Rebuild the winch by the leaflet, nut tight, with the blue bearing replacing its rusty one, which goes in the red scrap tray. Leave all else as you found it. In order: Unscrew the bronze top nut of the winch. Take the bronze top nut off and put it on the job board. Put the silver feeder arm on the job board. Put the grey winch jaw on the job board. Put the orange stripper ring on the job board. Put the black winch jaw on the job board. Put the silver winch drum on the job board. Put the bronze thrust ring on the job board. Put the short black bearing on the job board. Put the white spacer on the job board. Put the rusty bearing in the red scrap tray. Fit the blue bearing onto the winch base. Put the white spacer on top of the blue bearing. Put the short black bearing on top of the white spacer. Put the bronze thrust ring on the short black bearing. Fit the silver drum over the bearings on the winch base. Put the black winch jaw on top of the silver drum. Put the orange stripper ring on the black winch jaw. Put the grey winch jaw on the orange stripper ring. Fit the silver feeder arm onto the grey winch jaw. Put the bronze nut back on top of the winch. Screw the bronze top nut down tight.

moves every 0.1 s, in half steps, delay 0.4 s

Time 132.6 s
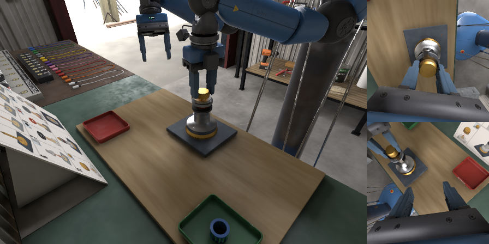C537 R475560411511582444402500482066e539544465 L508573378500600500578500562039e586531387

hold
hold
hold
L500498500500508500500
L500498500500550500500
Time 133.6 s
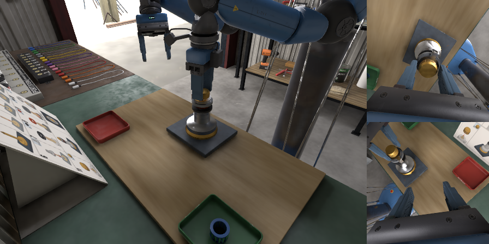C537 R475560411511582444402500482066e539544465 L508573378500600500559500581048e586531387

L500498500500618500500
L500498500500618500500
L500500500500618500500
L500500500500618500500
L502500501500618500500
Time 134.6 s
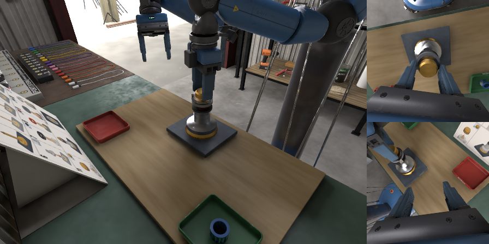C537 R475560411511582444402500482066e539544465 L508574378500600500527500404048e586531387

L500498500500618500500
L500500500500618500500
L502500501500618500500
L502500501500618500500
L500500500500620500500
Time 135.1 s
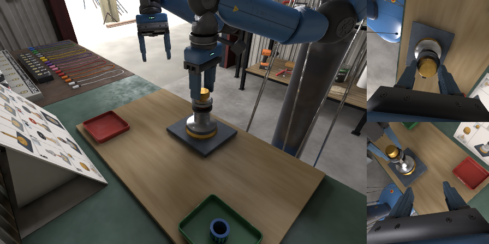C537 R475560411511582444402500482066e539544465 L508573378500600500425500434048e586531387

L500498500500618500500
L500498500499618502500
L500500500499610502480
L500500500500568500500
L500500500500524500500
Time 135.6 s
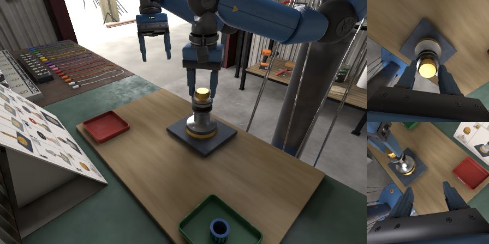C537 R475560411511582444402500482066e539544465 L508574378501600500408500539048e586531387

hold
hold
hold
L501500503500492500500
L501500503500450500500
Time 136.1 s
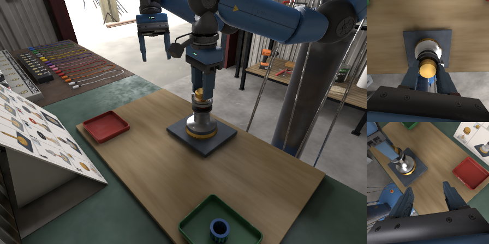C537 R475560411511582444402500482066e539544465 L508573378500600500449500586040e586531387

L501500503502406501500
L499500502500386500500
L499500502500382500500
L499500502500382500500
L499500502500382500500
L499500502500382500500
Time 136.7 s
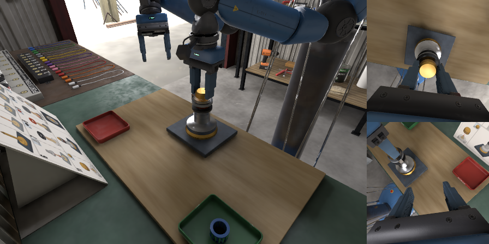C537 R475560411511582444402500482066e539544465 L508573378500600500422500562040e586531387

L499500502500382500500
L499500502500380500500
L499500502500380500500
L499500502500382500500
L497500501500382500500
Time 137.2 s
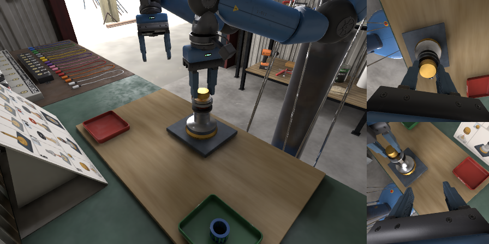C537 R475560411511582444402500482066e539544465 L509573378500600500410500457040e586531387

L497500501500382500500
L497500501500382500500
L497500501500382500500
L497500501500382500500
L498500499498382499500
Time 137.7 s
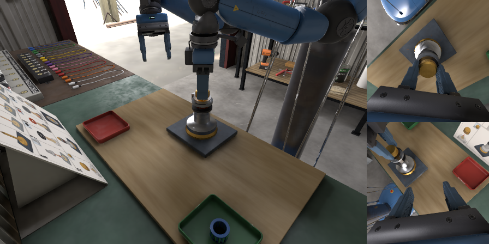C537 R475560411511582444402500482066e539544465 L509573378500600500500500400040e586531387

L498500499498380499500
L498500499498380499500
L498500499500382500500
L500500500500382500500
L500500500500382500500
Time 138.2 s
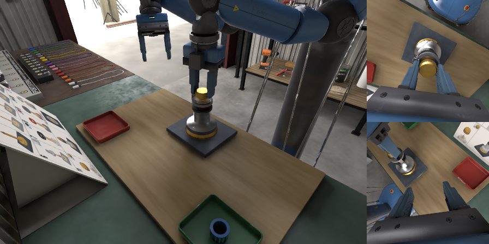C537 R475560411511582444402500482066e539544465 L508573378500600500594500467040e586531387

L500500500500382500500
L500500500500390500514
L500500500500432500509
L500500500500476500500
hold
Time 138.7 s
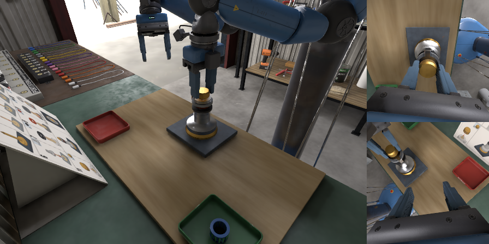C537 R475560411511582444402500482066e539544465 L508573378500600500578500562040e586531387

hold
hold
hold
hold
L500498500500550500500
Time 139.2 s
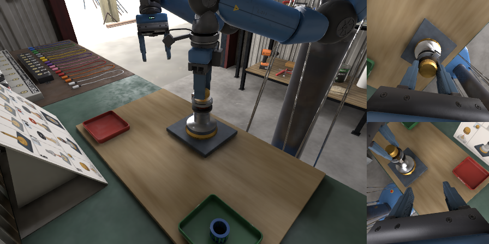C537 R475560411511582444402500482066e539544465 L508573378500600500536500593049e586531387

L500500500500600500500
L500500500500616500500
L502500501500618500500
L502498501500618500500
L500498500500618500500
L500500500500618500500
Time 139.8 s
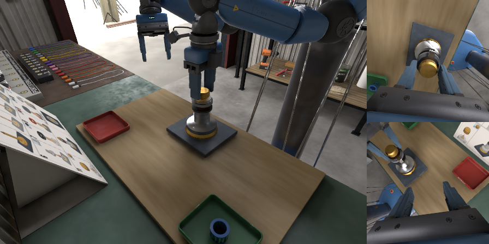C537 R475560411511582444402500482066e539544465 L508573378500600500575500566049e586531387

L500500500500618500500
L500500500500618500500
L500500500500618500500
L500500500500618500500
L502498501500618500500
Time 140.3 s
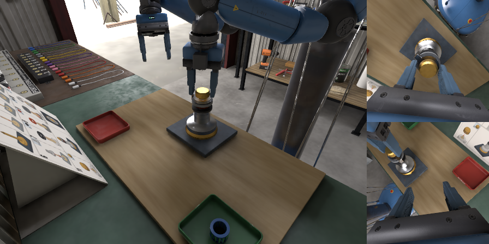C537 R475560411511582444402500482066e539544465 L508573378500600500587500451049e586531387

L502498501500618500500
L500500500500618500500
L500500500500618500500
L500500500500618500500
L500500500500618500500
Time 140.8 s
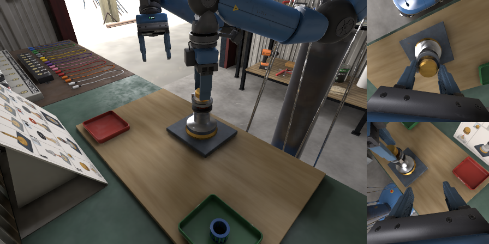C537 R475560411511582444402500482066e539544465 L508573378500600500505500400049e586531387

L500498500500618500500
L502498501500618500500
L502500501500618500500
L500500500500618500500
L500500500500618500500
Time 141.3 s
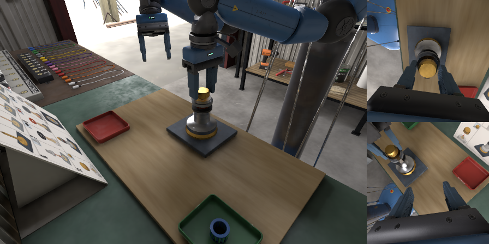C537 R475560411511582444402500482066e539544465 L508573378500600500412500452049e586531387

L500498500502618501500
L500500500502610501480
L500500500499568502500
L502500501499524502500
L502498501500504500500
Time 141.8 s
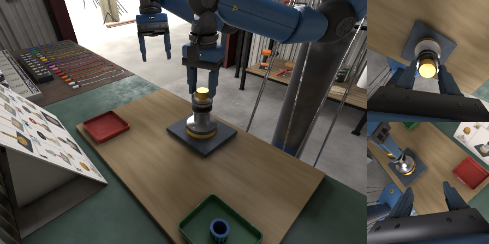C537 R475560411511582444402500482066e539544465 L508573378501600500426500567049e586531387

hold
hold
L500498500500492500500
L500498500500450500500
L499498502500404500500
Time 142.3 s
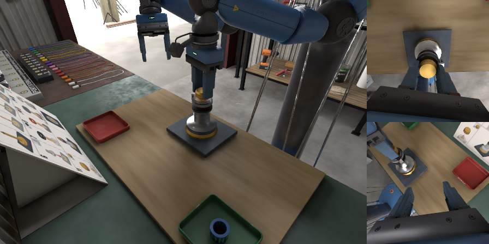C537 R475560411511582444402500482066e539544465 L508573378500600500450500586039e586531387

L499498502500384500500
L499498502500382500500
L499498502500382500500
L499498502500382500500
L499498502500382500500
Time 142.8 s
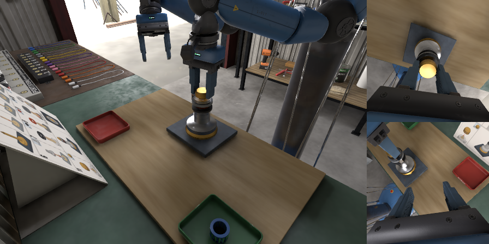C537 R475560411511582444402500482066e539544465 L508573378500600500415500553039e586531387

L499498502500382500500
L499498502500382500500
L499498502500382500500
L499498502500382500500
L499498502500382500500
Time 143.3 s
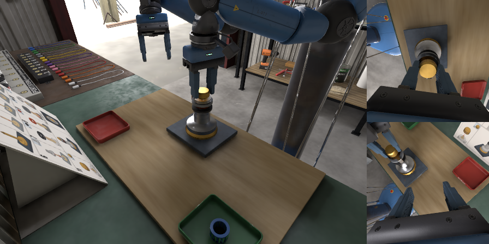C537 R475560411511582444402500482066e539544465 L509573378500600500422500438039e586531387

L497498501500382500500
L497498501500382500500
L497498501500382500500
L498498499500380500500
L498498499500380500500
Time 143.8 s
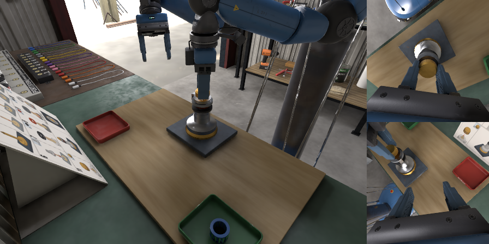C537 R475560411511582444402500482066e539544465 L509573378500600500511500401039e586531387

L498498499500382500500
L498498499500382500500
L500498500500382500500
L500498500498382499500
L500498500498382499500
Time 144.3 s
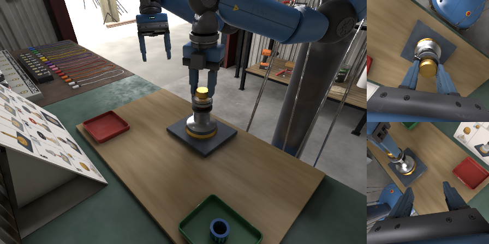C537 R475560411511582444402500482066e539544465 L508573378500600500597500478039e586531387

L500498500500382500500
L500498500500390500514
L500498500500430500509
hold
L500500500500496500500
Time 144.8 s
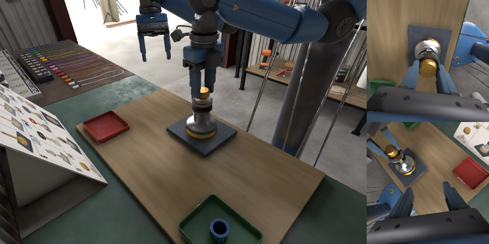C537 R475560411511582444402500482066e539544465 L508573378500600500571500570039e586531387

L500500500500508500500
L500500500500550500500
L502500501500592500500
L502500501500612500500
L502500501500616500500
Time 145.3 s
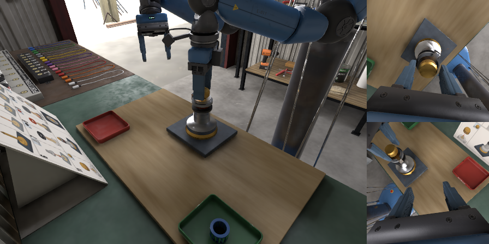C537 R475560411511582444402500482066e539544465 L508573378500600500538500592048e586531387

L500498500500616500500
L500498500500616500500
L500500500500614500500
L500500500500614500500
L500500500500616500500
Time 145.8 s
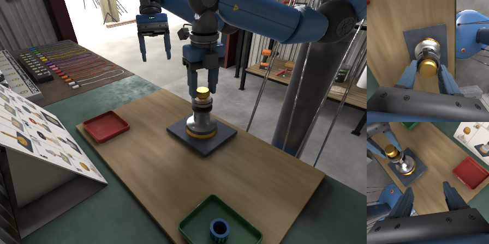C537 R475560411511582444402500482066e539544465 L508573378500600500596500529048e586531387

L500500500500616500500
L502500501500616500500
L502498501500616500500
L500498500500616500500
L500500500500616500500
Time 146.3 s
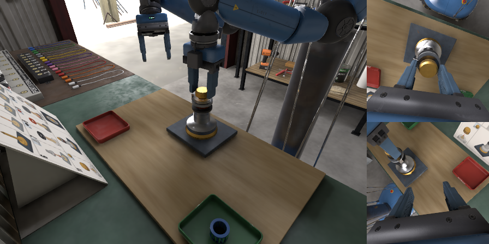C537 R475560411511582444402500482066e539544465 L508573378500600500569500428048e586531387

L500500500500614500500
L500500500500614500500
L500498500500616500500
L500498500500616500500
L500500500500616500500
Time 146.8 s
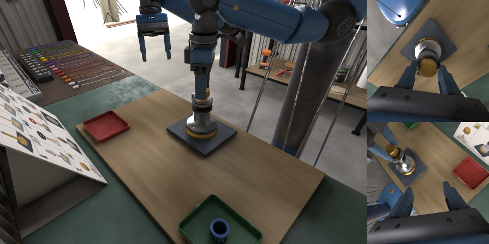C537 R475560411511582444402500482066e539544465 L508573378500600500458500409048e586531387

L502500501500608500480
L502500501499566502500
L500500500499522502500
L500500500500504500500
hold
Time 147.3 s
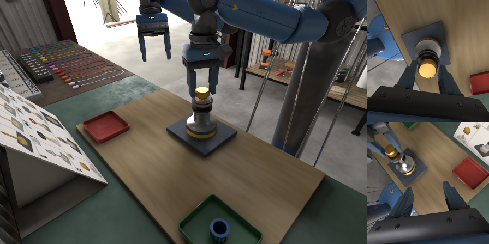C537 R475560411511582444402500482066e539544465 L508573378500600500401500485048e586531387

hold
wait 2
L500498500500450500500
L500498500500402500500
L500498500500386500500
L500498500500384500500
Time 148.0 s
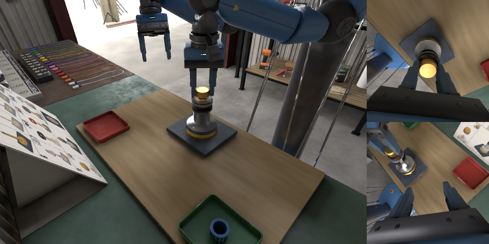C537 R475560411511582444402500482066e539544465 L508573378500600500400500505039e586531387

L500498500500384500500
L500498500500384500500
L500498500500384500500
L500498500500384500500
L500498500500386500500
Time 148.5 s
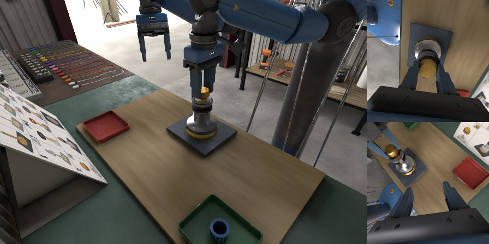C537 R475560411511582444402500482066e539544465 L508573378500600500444500417039e586531387

L500498500500386500500
L500498500500384500500
L499498502500384500500
L499498502500384500500
L499498502500384500500
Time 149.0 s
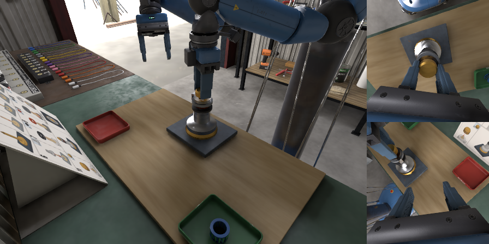C537 R475560411511582444402500482066e539544465 L508573378500600500538500407039e586531387

L499498502500384500500
L499498502500384500500
L499498502500384500500
L499498502500386500500
L499494502500384500500
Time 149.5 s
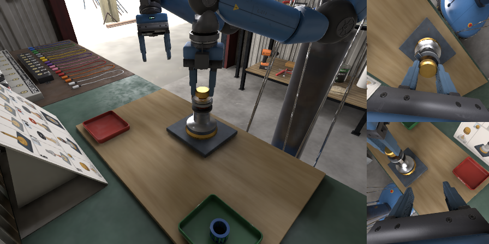C537 R475560411511582444402500482066e539544465 L508573378500600500600500503039e586531387

L500492500500392500500
L500492500500434500500
L500496500500476500500
hold
hold
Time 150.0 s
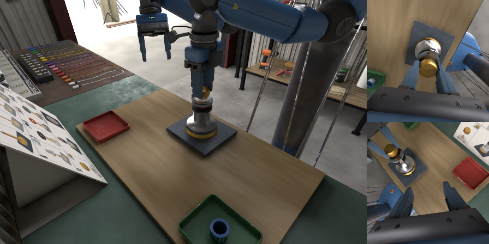C537 R475560411511582444402500482066e539544465 L508572378500600500553500585039e586531387

R503492499 L500488500
R507486494500498500500 L503478499
R514486487500494500500 L510472487499500502500
R522490479500492500500 L521474470497500503500
R532494470500488500500 L536492446493498506500
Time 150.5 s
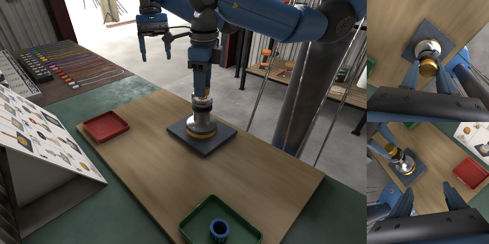C537 R475560411511582444402500482066e539544465 L508572378500600500536500593039e586531387

R538500466500484500500 L550512423491496507500
R542504463500482500500 L556524415490496509500
R542508463500482500500 L556530415492496509500
R539510464500482500500 L555536417493496506500
R538512466500482500500 L554538419494496504500
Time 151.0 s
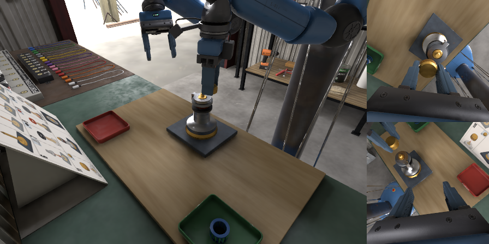C537 R480557406515582445403500474066e539544463 L514567369497600496535504594039e589533385

R537512468498482499500 L555540421499496502500
R538512466498482499500 L556542424503496497500
R539514464500482500500 L555546426505496493500
R536514465500484500500 L555550426508496492500
R532512470500486500500 L554552429510496491500
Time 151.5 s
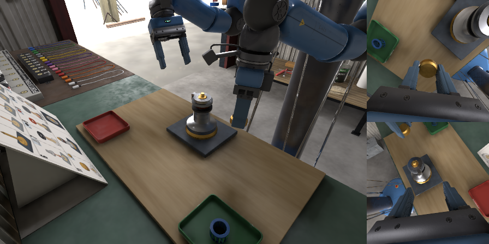C537 R492561395525582449410500456066e542544460 L531578344491599491530512595039e607541380

R528510475500490500500 L547552435508496492500
R521508481500494500500 L536546452505496493500
R514506488 L524536469503498497500
R506502496 L513518486
L503504497500500500500
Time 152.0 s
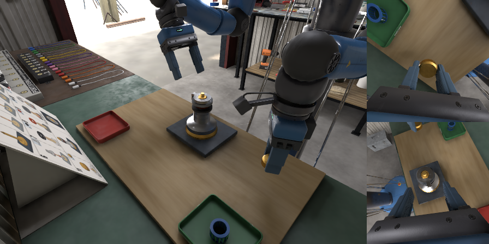C537 R502564386532582453417500444066e544544457 L545592324498600498527502596039e610541372

hold
hold
R509512489500498500500 L500512500
R519526476 L502528501
R522534468 L502532501
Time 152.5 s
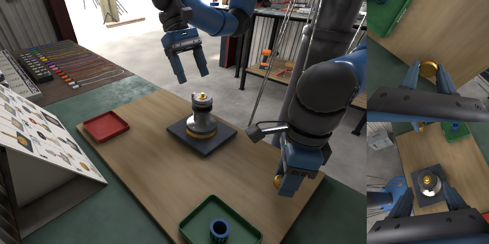C537 R503565385532582453418500443066e545544457 L548598319500600500526500596039e611540370

R521532470 L500530500
R518526477498500499500 L500524500
R513518486 L500516500
R507510490 L499510502
R505506493 L501506503
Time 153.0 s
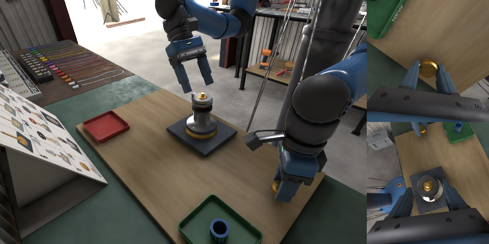C537 R507571379533582454418500442066e546544457 L549603320500600500526500596039e611540370

L502502501
hold
R500498500500500500473 L500500500500500500515
L500500500500500500513
R500500500
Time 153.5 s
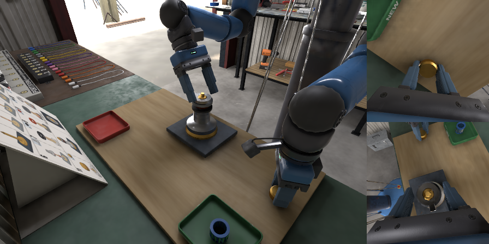C537 R510575376533582453418500442066e547545456 L549608320500600500526500596039e610540370

hold
hold
hold
R500498500 L500496500
R500486500 L500482500
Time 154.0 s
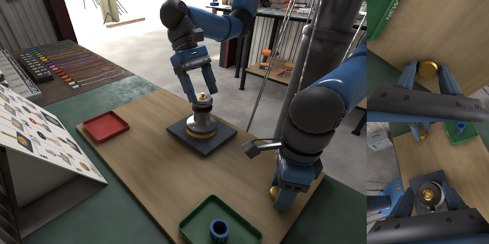C537 R510575376533582453418500442049e547544456 L549608319500600500526500596052e610540370

R500474500 L499462502500500500524
R500460500 L497438507502502505500
R499452502 L492422514504504510500
R493456512502500501500 L481418529505506515500
R483472530503498503500 L472424545505508519500
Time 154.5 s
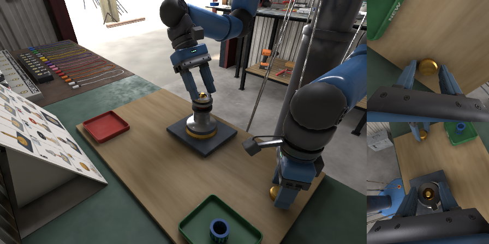C537 R510573376533582453418500442047e547544456 L548605319500600500526500596052e610540370

R467498553505498504500 L464434559508508521500
R453520574507498505500 L458444569510508524500
R448536582508498506500 L455452576510508524500
R448544582509498508500 L453456580510510524500
R449548580509498510500 L452462582511510524500
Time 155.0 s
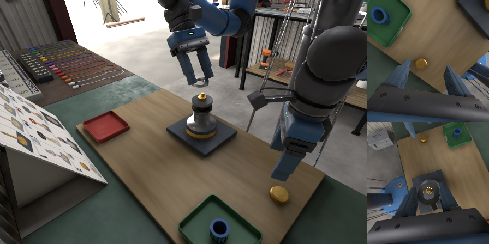C537 R506564382532583455419499442047e545544456 L542583329484599505532500595076e613542374

R449550580511498511500 L453468580511508524500
R449554578511498509500 L452472582511508524500
R453558576509496508500 L451476584510508522500
R454562572509496510500 L452482582509508519500
R457564566507498509500 L454488578508506517500
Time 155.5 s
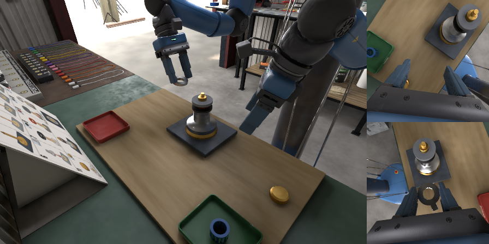C537 R491576404526589462420498440047e544545462 L530571350463592515539500592076e616544380

R468556549506500507500 L465496561506504511500
R480542533 L478500543506502507500
R491522516 L490500519503502503500
L498500506
R501500498502500501500
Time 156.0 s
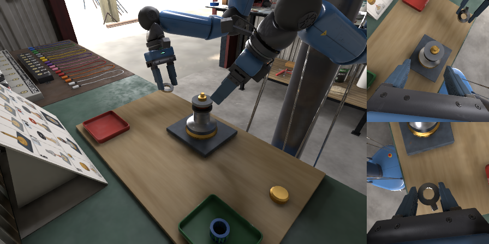C537 R480591422521592468421497438047e543545465 L518567370451584524545500589076e617545384

hold
hold
hold
R500514500 L487514505
R500528500 L473528512
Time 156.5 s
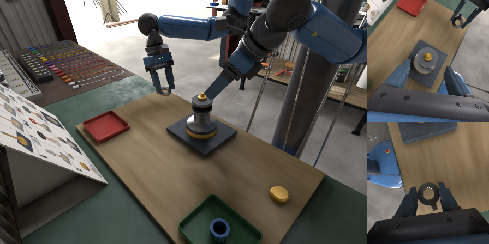C537 R478595424520593470421497438047e543545466 L516568374450582526546500589076e617545385

R500532500 L467534516499500502500
R500530500 L468532515
R500526500 L473526512
R500518500 L483518510
R500510500 L491510505
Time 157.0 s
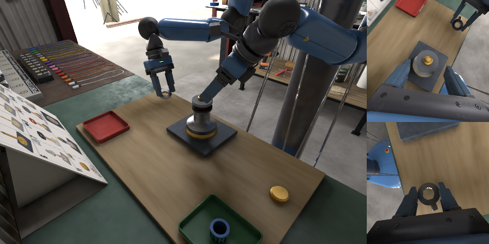C537 R478599424520593470421497438047e543545466 L512572376450582526546500589076e615544385

R502506501 L494506504
R502504501
hold
R500500500
R500500500500500500515 L500500500500500500473
